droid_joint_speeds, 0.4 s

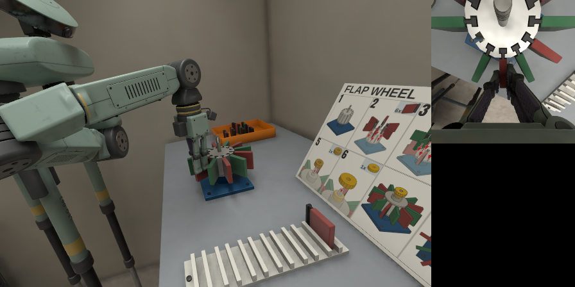R joints 101 107 -65 132 -61 96 7, 498 -155 104, 0 0 -100, 49 -87 0, 11. Torso joints 619. Base. Camera 464 -685 349, 16 93 -34, 97 -22 -14

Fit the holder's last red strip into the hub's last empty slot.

[0.00, 0.00, 0.00, 0.00, 0.00, 0.00, 0.00, 0.82, 0.000, 0.000, 0.000, 0.000]
